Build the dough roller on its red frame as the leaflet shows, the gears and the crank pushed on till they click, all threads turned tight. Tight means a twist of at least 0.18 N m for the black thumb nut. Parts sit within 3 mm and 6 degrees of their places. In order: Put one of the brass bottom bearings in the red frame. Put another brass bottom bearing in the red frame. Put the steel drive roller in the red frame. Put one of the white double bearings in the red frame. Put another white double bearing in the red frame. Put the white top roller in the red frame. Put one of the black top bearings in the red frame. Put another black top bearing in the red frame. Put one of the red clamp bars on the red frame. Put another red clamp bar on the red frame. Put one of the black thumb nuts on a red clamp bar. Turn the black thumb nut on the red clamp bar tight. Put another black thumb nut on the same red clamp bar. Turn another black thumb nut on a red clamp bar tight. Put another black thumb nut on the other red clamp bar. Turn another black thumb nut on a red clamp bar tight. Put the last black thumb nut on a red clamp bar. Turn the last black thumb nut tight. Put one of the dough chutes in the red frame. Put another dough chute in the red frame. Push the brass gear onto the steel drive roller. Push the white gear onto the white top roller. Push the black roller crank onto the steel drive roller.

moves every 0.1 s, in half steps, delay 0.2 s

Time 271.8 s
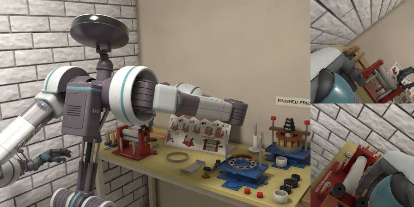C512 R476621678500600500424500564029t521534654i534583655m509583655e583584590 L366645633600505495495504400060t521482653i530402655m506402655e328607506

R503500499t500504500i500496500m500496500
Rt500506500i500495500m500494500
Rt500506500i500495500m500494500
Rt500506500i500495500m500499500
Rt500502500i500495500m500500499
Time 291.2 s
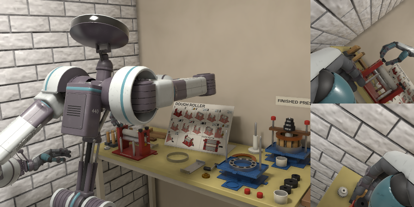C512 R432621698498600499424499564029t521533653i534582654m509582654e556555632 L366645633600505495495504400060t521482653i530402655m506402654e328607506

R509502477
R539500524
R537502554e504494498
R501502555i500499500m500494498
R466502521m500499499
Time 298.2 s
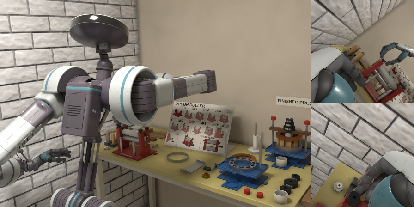C512 R434621702500600500423500564029t522533653i534583655m509582655e555552633 L366645633600505495495504400060t521482653i530402655m506402655e328607506

R483498463m500501500
R518498490t508508500
R526500507t504505500
R513502506t501501500
hold
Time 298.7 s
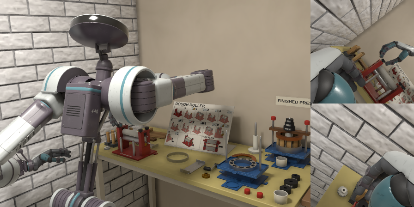C512 R432621697500600500423500564029t522534653i534583655m509583655e555552633 L365645632600505495495504400060t521482653i530402655m506402654e328607506

Rt499499500
Rt499502500i500498500m500498500
R499498497t499505500i500495500m500495500
R501498498500502500500t500505500i500495500
Rt500505500i500495500m500495500
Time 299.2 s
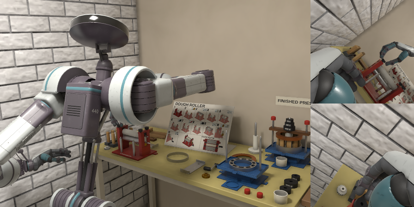C512 R432621697500600500423500564025t521536653i534581655m509581655e556552633 L365645632600505495495504400060t521482653i530402655m506402654e328607506

R500500500t500499500i500495500m500495500
Rt500499500i500495500m500498500
Rt500503499i500499499
R500500500498502499500t501517496i499495498m500493497
R503502499500516500500t503529490i498489496m499488494
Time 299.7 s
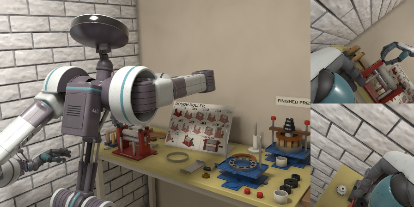C512 R432621698500600500424500565019t521536654i534575655m509577655e556552633 L365645633600505495495504400060t521482653i530402655m506402654e328607506

R503502499500530500500m499488494
R500502500500536500500t503527490i498488496m499487494
R499500502501538498500t504529489i497485495m500486494e488502509
R501500503501540498500t505525491i497488496m500487495
R501500503501540498500m500488495
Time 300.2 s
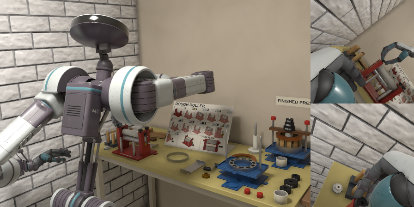C512 R432621697500600499443500582013t519541652i534574654m508576654e555553634 L365645632600505495495504400060t521482653i530402655m506402654e328607506

R501500503500540500500t507528490i497488495m499486494
R501500503500540500500t508531488i497486495m499485493e478502517
R502500501501540498500t509534486i497485494m499483492
R502500501501540498500
R503500502500540500500
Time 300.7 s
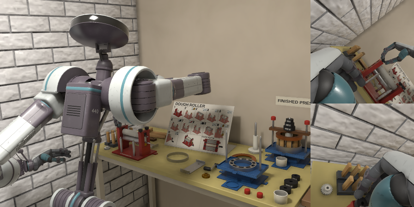C512 R432621697500600500477500597012t518542652i534573654m508576654e549555637 L365645632600505495495504400060t521482653i530402655m506402654e328607506

R503500502501540498500t510534486e467500522
R503500502499540497500
R501500503499538497500
R502500501498538499500
R502500501500540500500e464504520
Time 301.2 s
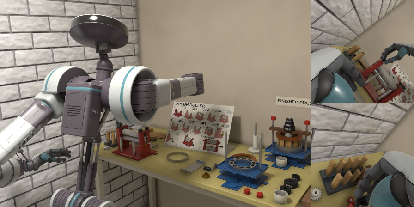C512 R432621697500600500514501599012t520541652i534573654m508575654e541557643 L365645633600505495495504400060t521482653i530402655m506402654e328607506

R503500502501540498500
R502500501499540497500t509534486i497483493
R502500501498540499500
R503500502500540500500
R502500501501540498500e462510516
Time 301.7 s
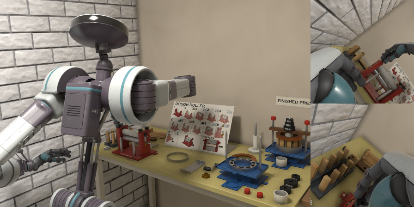C512 R432621697499600499549501587012t519542652i535573654m508575654e531560648 L365645633600505495495504400060t521482653i530402655m506402654e328607506

R503500499499538497500
R503500499498528499500
R503500499498518499500t512534486
R503500499500514500500e486492508
R503500499500514500500e486480508
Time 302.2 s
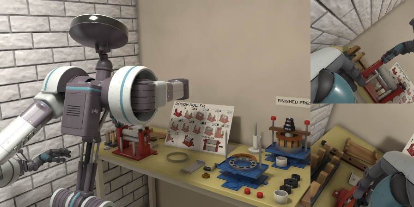C512 R431621697499600499571501570011t518542652i535572654m508575654e524564651 L365645633600505495495504400060t521482653i530402655m506402655e328607506

R503498499498514499500e487478506
R503500499498514499500e487482506
R503500499500514500500t514534486
R503498499500514500500
R503500499500514500500e488500504
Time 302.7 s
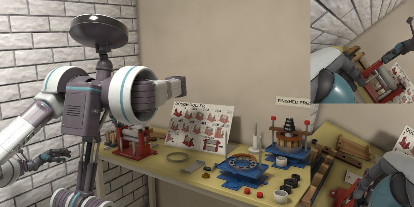C512 R431621698499600500579501561011t518542652i535572654m508575654e521560652 L365645633600505495495504400060t521482653i530402655m506402654e328607506

R503500499500514500500
R500500500500496500500
hold
Rt515534485i495484493m500483492
hold
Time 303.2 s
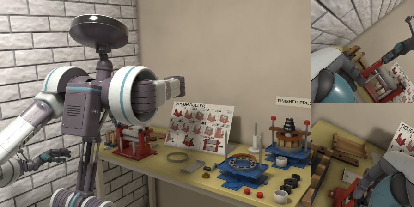C512 R431621697499600500581501559011t519542652i535572654m508575654e520560652 L365645633600505495495504400060t521482653i530402655m506402654e328607506

hold
Rt509521493i497489496m500490495
Rt501504499i500498499m500498499
Rt500499500i501500500m499500500
Ri500501500m499500500
Rt501500500
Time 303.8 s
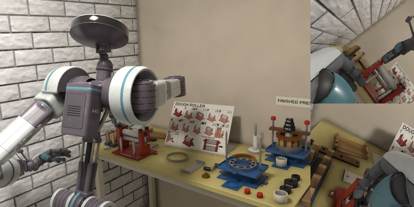C512 R431621698499600500581501559014t518540653i535573654m508577654e520560653 L365645633600505495495504400060t521482653i530402655m506402655e328607506

Rt501500500i499501500m501501500
Rt501497500i500504500m501504500
Rt503492500i500509500m501509500
Rt503490500i500512500m501511500
Rt502494500i499508500m501506500
Ri499503500m500501500
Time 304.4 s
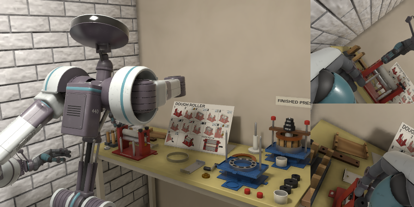C512 R431621698499600500581501558031t520532653i535583654m509585654e520560653 L365645633600505495495504400060t521482653i530402655m506402654e328607506

Rm500498500
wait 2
R500492500
R502472501e501464503
R502454515500498500500e501434503
R504440550500490500500e500432500
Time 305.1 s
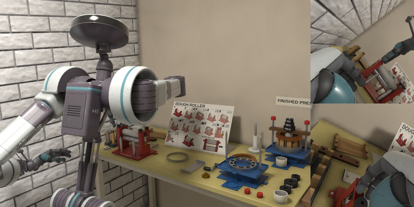C512 R431620698499600500581501558035t521530653i534586654m509586654e520557653 L365645633600505495495504400060t521482653i530402655m506402654e328607506

R508442582500482500500e501448498
R510462605500478500500e500466500
R512482618500474500500e496486502
R511494622500470500500e496508502
R511498622502466501500e494512501
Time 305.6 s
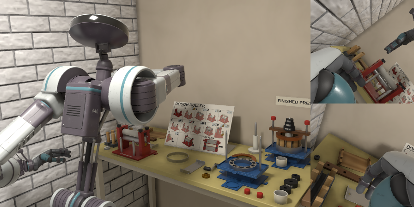C512 R433607717500600499572501569035t521530653i534586654m509586654e519545653 L365645632600505495495504400060t521482653i530402655m506402654e328607506

R512502621503464502500e491508504
R513504619504464500500e485508505
R513514619504464500500e479516508
R512524618503464502500e470524510
R509542614503464502500e463536510
